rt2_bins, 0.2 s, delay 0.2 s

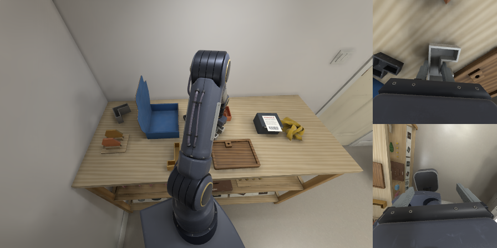R 399 -199 1263, 0 0 -100, 0 -100 0, 110. L 336 510 894, 0 0 -100, 46 -89 0, 32. Base. Head 69 50. Camera 1 74 1569, 23 60 -77, 93 -36 0

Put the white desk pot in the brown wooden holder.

0 128 128 128 128 128 128 0 125 98 138 128 128 162 207 128 128 128 128 128
